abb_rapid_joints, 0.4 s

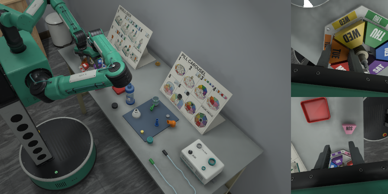R joints 115 39 -101 124 -72 83 -8, 441 -120 203, 0 1 -100, -100 -1 0, 42. L joints 109 36 -122 127 89 -64 126, 434 139 43, 1 -1 -100, 63 -78 1, 37. Torso joints 557. Base. Camera 1 -1215 1239, 38 53 -76, 82 -57 1
T_ROB_R: MoveAbsJ [114.6,38.6,-101.0,123.7,-71.7,83.1,-8.4], vmax, fine, tool0;
T_ROB_R: g_MoveTo 41.9;
T_ROB_L: MoveAbsJ [108.6,36.3,-122.4,127.1,89.0,-63.8,125.8], vmax, fine, tool0;
T_ROB_L: g_MoveTo 36.9;
Set_torso [556.6];
Set_base [0.0,0.0,0.0];

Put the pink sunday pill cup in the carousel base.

T_ROB_L: MoveAbsJ [108.5,36.2,-122.4,127.1,89.0,-63.7,125.9], vmax, fine, tool0;
T_ROB_L: g_MoveTo 51.9;
Set_base [0.0,0.1,0.0];
